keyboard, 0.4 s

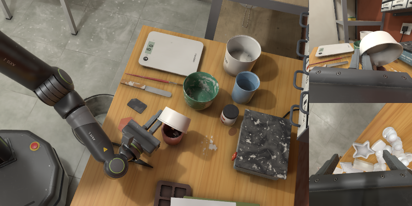R -311 838 -16, 0 100 0, 88 0 48, 110. L 26 918 472, 63 -3 77, 77 7 -63, 6. Camera 1038, 0 87 49, 100 -1 0

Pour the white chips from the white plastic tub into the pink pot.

L> a1 f1 s3 i2 l1 x5
